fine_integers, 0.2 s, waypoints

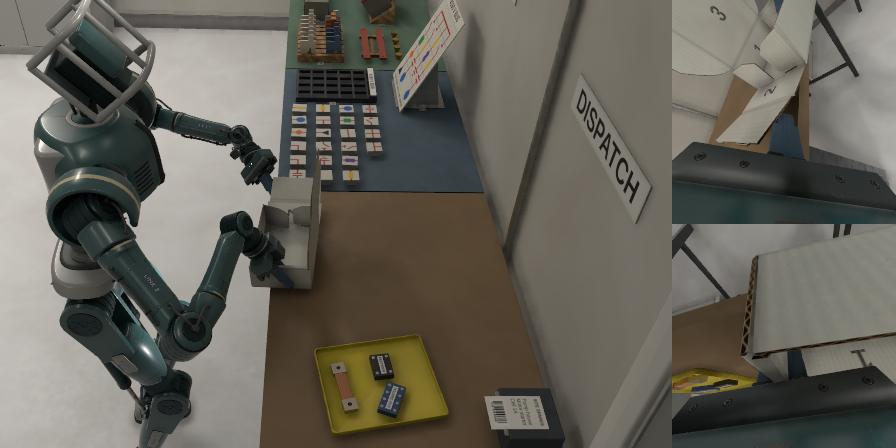R 450 -157 933, 56 -8 -82, 14 99 1, 10. L 432 193 932, 42 -82 -38, -54 10 -83, 0. Base. Camera 387 -1314 2125, 11 75 -66, 99 -12 3
45037,-15653,93288,1869,25304,-471,986,43233,19265,93179,-11606,23227,-17430,0,0,0,0

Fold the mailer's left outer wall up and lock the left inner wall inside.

44907,-15492,93244,1477,25338,-390,0,46782,18426,94690,-10620,24400,-15958,0,4,12,5
